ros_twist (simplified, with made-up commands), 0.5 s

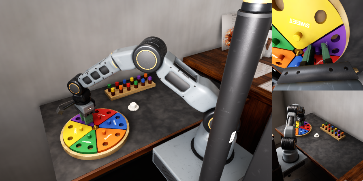R 468 365 44, 0 -1 -100, 98 21 0, 25. Base. Camera -251 493 621, 75 -41 -53, -50 -87 -3

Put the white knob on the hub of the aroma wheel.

twist: {linear: {x: 0.005, y: -0.076, z: 0.070}, angular: {x: 0.00, y: 0.00, z: 0.12}}
gripper: {position: 0.049}
cmd_vel: {linear: {x: 0.000, y: 0.000}, angular: {z: 0.000}}
